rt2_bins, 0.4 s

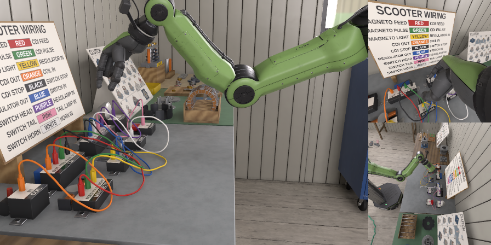R 639 -472 215, 40 11 -91, 18 -98 -4, 30, tips 15 16 124, 15 77 125, 6 43 74, -10 40 66. Base. Camera 882 338 358, -47 -84 -28, -87 49 0

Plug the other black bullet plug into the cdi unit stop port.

0 127 135 94 120 144 145 230 128 139 128 129 117 128 128 128 128 128 128 128 128 128 128
